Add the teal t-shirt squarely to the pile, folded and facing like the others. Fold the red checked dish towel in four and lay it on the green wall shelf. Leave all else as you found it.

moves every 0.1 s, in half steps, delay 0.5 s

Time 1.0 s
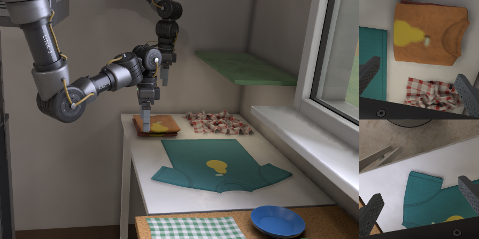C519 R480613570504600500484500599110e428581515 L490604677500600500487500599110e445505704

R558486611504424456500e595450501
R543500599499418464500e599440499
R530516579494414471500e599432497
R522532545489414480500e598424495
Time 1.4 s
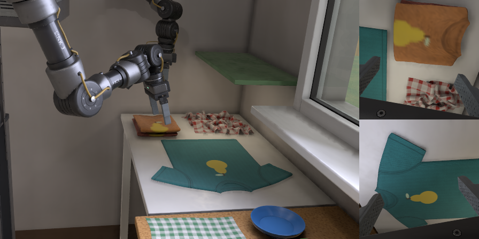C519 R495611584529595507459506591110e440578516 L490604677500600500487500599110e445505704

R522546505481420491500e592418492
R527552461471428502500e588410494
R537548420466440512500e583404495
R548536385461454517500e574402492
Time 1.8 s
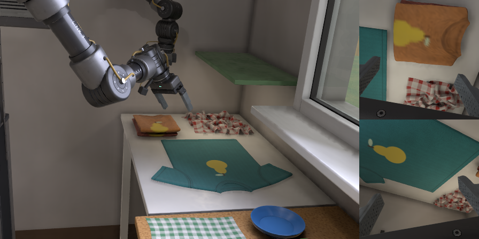C519 R507608606548583528424523561110e459568517 L490604677500600500487500599110e445505704

R555520362459466521500e566400493
R559500351461478523500e555404493
R559480351463490523500e543414494
R555464360467500522500e535420495
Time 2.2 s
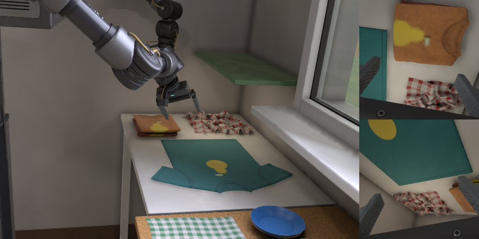C519 R513618607533586540406535503110e481547516 L490604677500600500487500599110e445505704

R547456377471504518500e529428498
R538456398478506515500e521440497
R527462423484508512500e514456498
R517474452489506509500
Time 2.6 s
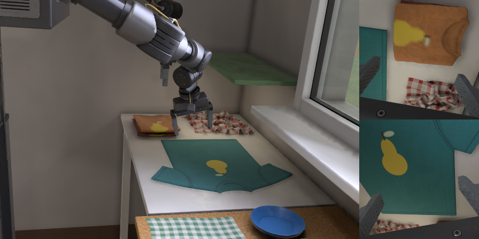C519 R522621584516596524405521477110e490533514 L490604677500600500487500599110e445505704

R507486477
hold
hold
hold
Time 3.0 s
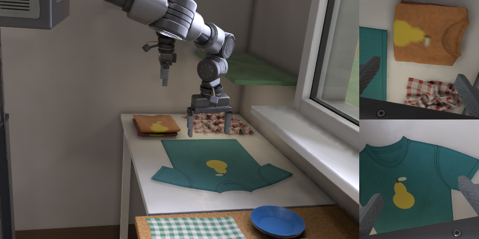C519 R532613558503600504403503476110e497517512 L490604677500600500487500599110e445505704

R500500498
hold
R500500498500500500460 L500498500500500500460
R500500500500500500460 L503500496500504500460
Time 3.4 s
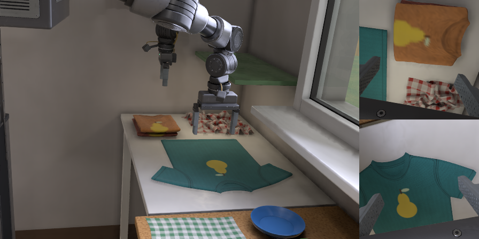C519 R534610553500600500402500478110e497515512 L490604677500600500487500599110e445505704

R500500500500500500460 L505502493500512500460
R498500500500500500460 L508504489500518500460
R498500500500500500460 L510502487500522500467
R500500500500500500471 L512502484500524500500
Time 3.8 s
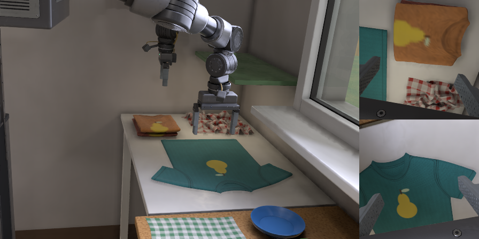C519 R534610553500600500402500478110e497515513 L490604677500600500487500599106e445505704

L515504482500526500500
L515506482500528500500
L515504482500530500500
L517504480500532500500
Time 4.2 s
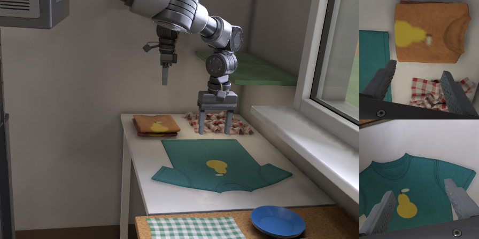C519 R534610553500600500402500478070e497515513 L491604676500600500496500600059e446505704

L517504480500534500500
L519506478500536500500
L519506478500536500500
L519506476500536500500e523494479
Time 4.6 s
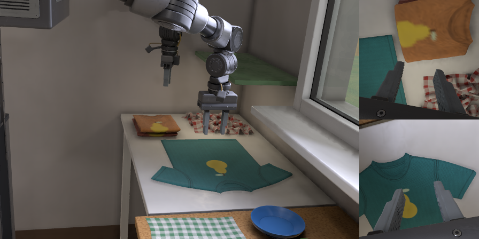C519 R534611553500600500402500478044e497515513 L494605672500600500517500598044e450505700

L519504478500536498500
L519504476500538500500
L517504476500538500500
L519506476500538500500
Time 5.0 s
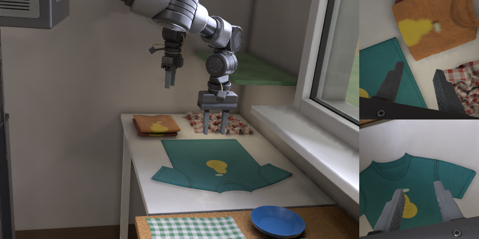C519 R534610553500600500402500478044e497515513 L498606668500600500541500591044e454506696

L519506478500536500500
L519506478500536500500
L517504478500536500500
L517504478500534498500
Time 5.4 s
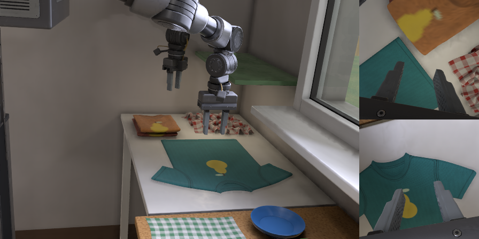C519 R534610553500600500402500478044e497515513 L501607664500600500560500580044e458505693

L517504480500532498500
L515506482500530500500
L514504484500530500500e519494476
L515504482500528500500
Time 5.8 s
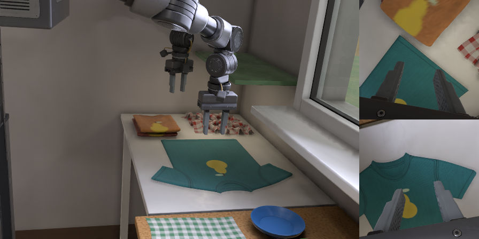C519 R534611553500600500402500478044e497515513 L505608659500600500579500562044e462506688

L514502484500526500500
L512504485500522500500
L510502489500520500500
L505502491500514500500
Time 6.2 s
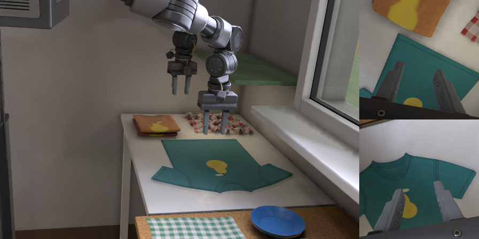C519 R534610553500600500402500478044e497515513 L509610655500600500592500540044e467505683

hold
hold
hold
R498504500e501504496 L500504500e500502502
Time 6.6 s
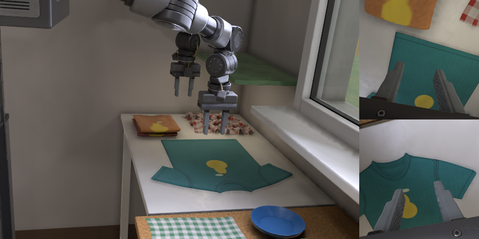C519 R534611553500600500402500478044e497515513 L511610652500600500596500526044e469505680

R498514500e501516496 L500516500e500514502
R500530500e501532496 L500530500e500530502
R502546500e500546500 L500546500e500546500
R502558498e498554502 L500556500e500554500
R500562500e497558504 L500562500e500558498
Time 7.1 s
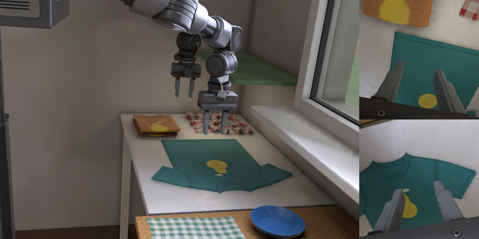C519 R534611553500600500402500478044e497515513 L512610652500600500598500522044e470505678

R500556500e498554502 L500556500e500554498
R498552502e498552500 L500552500e500552500
R500550500e500550500 L500550500e500550500
R500548500e500550500 L500550498e500550500
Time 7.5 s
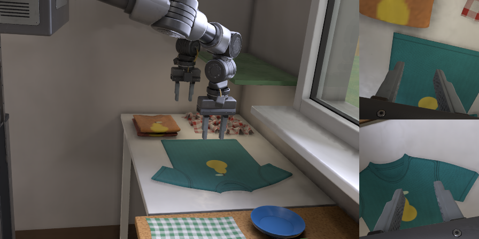C519 R534616553500600500402500478044e497521513 L512616652500600500598500522044e470510678

R500544500e500546498 L500546498e500546502
R500536500e503540494 L500536500e497540504
R500522500e503526494 L500520500e495524503
hold
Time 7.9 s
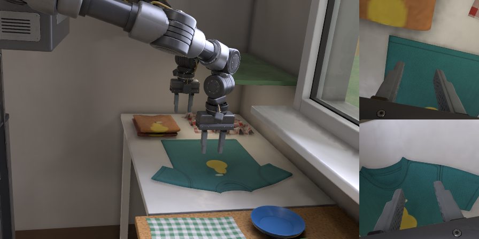C519 R534628553500600500402500478044e497532513 L512628652500600500598500522044e470522678

hold
hold
hold
hold
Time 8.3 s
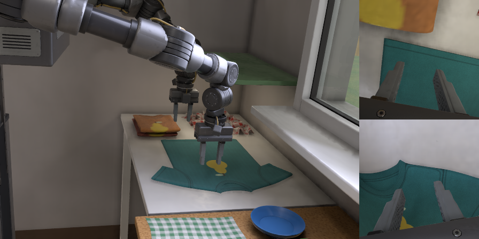C519 R534638553500600500402500478044e497543513 L512638652500600500598500522044e470532678

R500520500 L500520502
R500538500 L500538502
R498550502 L500550502
R501546504 L500550500
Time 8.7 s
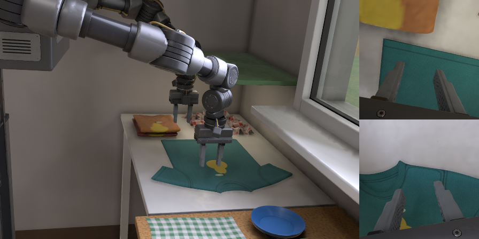C519 R534638553500600500402500478044e497543512 L512638651500600500598500522044e470532678

R500548502 L500550500
R502548502500502498500 L500548502
R500550502 L500548502
R500546502 L500546500
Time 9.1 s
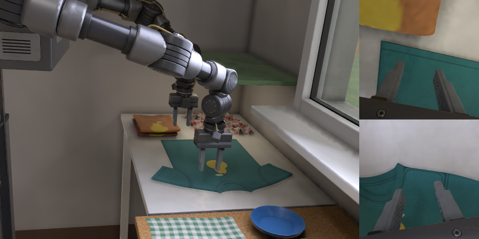C519 R534644553500600500402500478044e496546516 L512644652500600500598500522044e470537676

R500532502 L500534500
R500518502 L500518500
R502508500 L500508500
R500508500 L500506500
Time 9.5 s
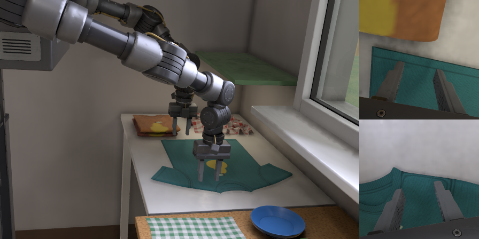C519 R534654554500600500402500479044e491553523 L512653652500600500598500522044e470544673

R500508500 L500508500
R500508500e495506509 L500510500
Re497504504
R500508500
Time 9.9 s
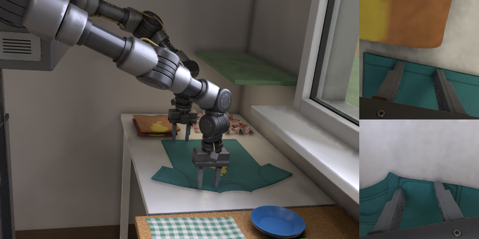C519 R534658554500600500402500479044e488557528 L512658652500600500598500522044e470547671

L500510500
hold
hold
R500506500500500502496 L500508500498500500495
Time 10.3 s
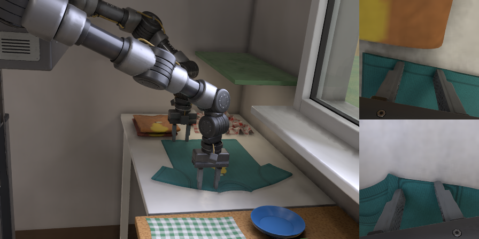C519 R534659554501600500402501479044e487558530 L512659652500600500598500522044e470548670

R498506500500500502490 L500506500498500500490
R498506500500500500490 L500506500498502500490
hold
hold
hold
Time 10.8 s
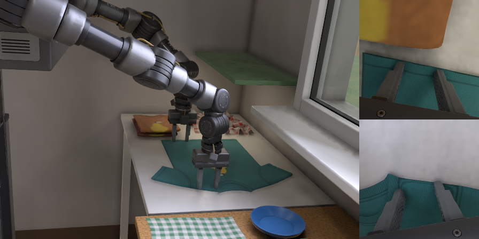C519 R534659554500600500402500479044e486558531 L512659652500600500598500522043e470548670

R498506498500500502497 L498506500500500502497
L498506500500500502508
hold
L500506500500500500500
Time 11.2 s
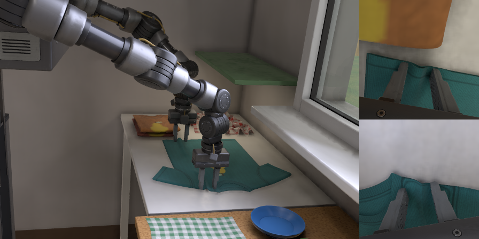C519 R534659554501600500402501479034e487558529 L512658652501600500598500521033e470548671

R498506498498500500496 L500506500500500500496
hold
hold
hold
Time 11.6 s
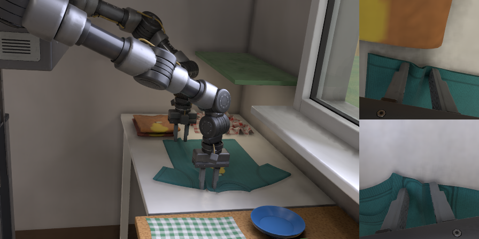C519 R534659554500600501402500479031e487558530 L512659652500600500598500521031e470548671

R498506498500500502496 L500506500500500500496
hold
hold
hold
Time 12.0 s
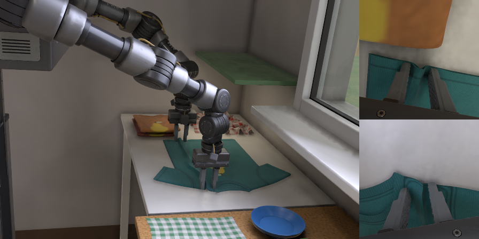C519 R534659554501600500402501479027e487558530 L512659652500600500598500521028e470548671

R498506500500500500496 L500506500500500502496
hold
hold
L498506500500500500500
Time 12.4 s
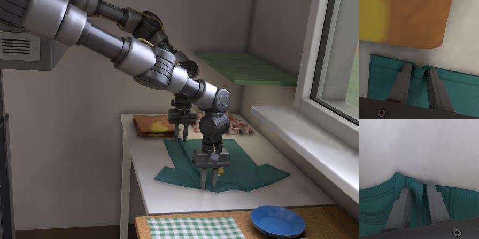C519 R534659554500600500402500479024e486558531 L512659652501600500598499521024e470548671

R496506499500500502495 L498506500500500500495
hold
hold
hold
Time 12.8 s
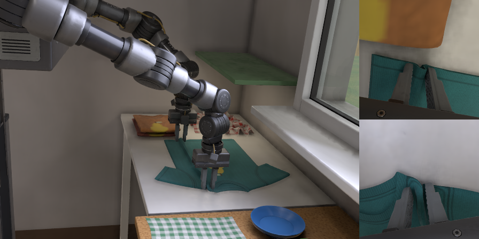C519 R534659554501600500402501479020e487558530 L512658652500600500598500522020e470548670

R496506497500500500496 L500506502500500500496
hold
R498506498
R498506498498500502500
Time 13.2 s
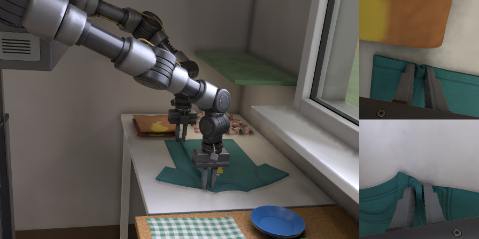C519 R534659554500600500402500479015e487558530 L512659652500600500598500522015e470548670

hold
hold
hold
R498506498500500502496 L500506500500500500496
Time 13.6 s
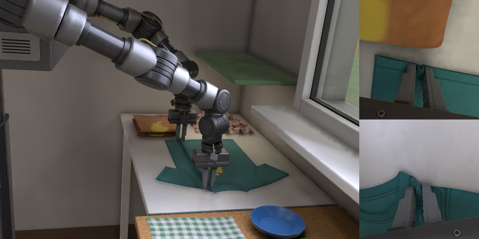C519 R534659554501600501402501479011e488557528 L512658652500600500598500522012e470548671

Re501498494
hold
hold
hold
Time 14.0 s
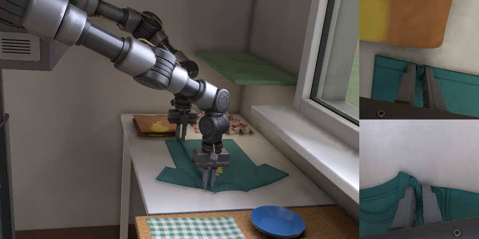C519 R534659554501600500402501478011e487558530 L512658652500600500598500522012e470548671

hold
R496506499500500500495
hold
hold
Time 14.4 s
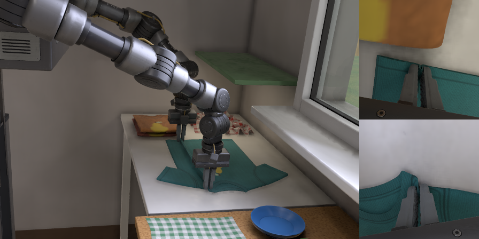C519 R534659554500600500402500478006e487557530 L512658652501600500598499521006e470548671

hold
hold
hold
hold
hold
